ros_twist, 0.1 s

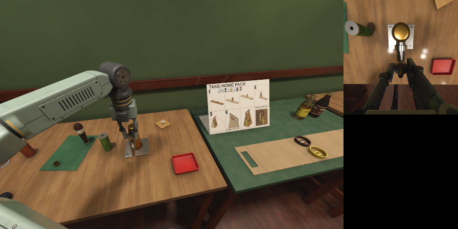R 654 61 976, -1 0 -100, -2 -100 0, 29. Base. Camera 241 -19 1361, 78 -18 -60, -22 -98 0

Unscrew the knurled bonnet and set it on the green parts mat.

twist: {linear: {x: 0.000, y: -0.001, z: 0.010}, angular: {x: 0.00, y: 0.00, z: 0.00}}
gripper: {position: 0.000}
cmd_vel: {linear: {x: 0.000, y: 0.000}, angular: {z: 0.00}}
